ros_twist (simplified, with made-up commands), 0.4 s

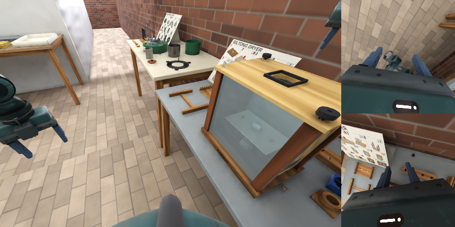R 571 -509 354, 41 -34 -85, -64 -77 0, 40. L 376 390 110, 0 0 -100, 64 -76 0, 82. Base. Head 0 40. Camera 114 0 462, 77 0 -64, 0 -100 0

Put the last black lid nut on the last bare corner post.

right_twist: {linear: {x: -0.030, y: -0.174, z: -0.175}, angular: {x: -0.04, y: -0.07, z: 0.07}}
right_gripper: {position: 0.041}
left_twist: {linear: {x: 0.000, y: 0.000, z: 0.000}, angular: {x: 0.00, y: 0.00, z: 0.00}}
left_gripper: {position: 0.082}
cmd_vel: {linear: {x: 0.000, y: 0.000}, angular: {z: 0.000}}
head: {pan: 0.00, tilt: 0.00}
